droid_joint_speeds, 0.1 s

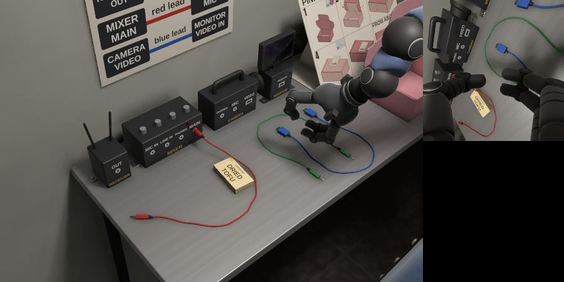R joints 112 55 -128 137 -41 -36 -60, 668 -202 107, 58 23 -78, -61 -52 -60, 25, tips 0 -24 158, 15 23 160, -15 23 160. Torso joints 704. Base. Camera -38 434 903, 64 -35 -68, -48 -88 0

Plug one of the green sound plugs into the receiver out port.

[-0.06, 0.22, 0.27, -0.25, -0.41, 0.96, -1.28, 0.84, 0.000, 0.000, 0.000, 0.000, 0.000, 0.000, 0.000, 0.000, 0.000, -0.008, 0.000, 0.000, 0.00]
